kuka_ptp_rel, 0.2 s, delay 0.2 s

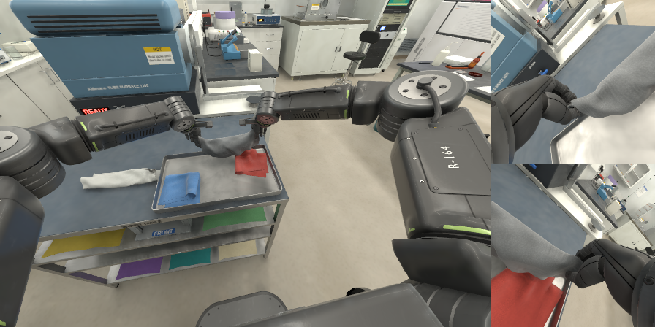R joints 109 32 -121 87 69 -51 70, 649 -158 107, 3 0 -100, 100 -5 3, 0, tips 13 35 103, 18 48 105, 3 48 104, -10 44 102, -23 46 92. L joints 98 22 -104 78 65 -58 63, 663 70 107, 3 0 -100, -100 5 -3, 2, tips 13 -35 103, 18 -50 105, 3 -49 104, -10 -45 102, -23 -47 92. Torso joints 615. Base. Camera 135 -16 505, 68 -13 -72, -19 -98 0

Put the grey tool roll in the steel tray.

R: GRIP(0.0)
L: PTP_REL {A1 -0.01, A2 -0.03, A3 0.00, A4 -0.05, A5 0.01, A6 0.01, A7 -0.02}
L: GRIP(0.5)
SET_base({forward -4.1, left -1.6, turn_left -0.01})
